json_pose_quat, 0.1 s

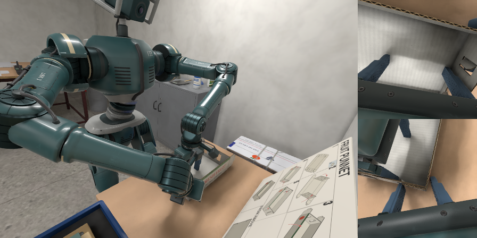R 476 -57 863, -22 57 -79, 92 39 2, 53. L 414 16 843, -1 0 -100, -2 -100 0, 110. Base. Camera 696 -373 1274, -61 68 -41, 72 69 9
{"right": {"position": [0.476, -0.057, 0.863], "rotation": [0.262, -0.521, -0.791, -0.185], "gripper": 0.053}, "left": {"position": [0.414, 0.016, 0.843], "rotation": [0.000, -1.000, 0.010, 0.003], "gripper": 0.110}, "base": [0.000, 0.000, 0.000]}

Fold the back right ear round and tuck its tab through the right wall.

{"right": {"position": [0.472, -0.040, 0.860], "rotation": [0.272, -0.518, -0.791, -0.181], "gripper": 0.049}, "left": {"position": [0.417, 0.016, 0.828], "rotation": [-0.002, -1.000, 0.011, 0.000]}}
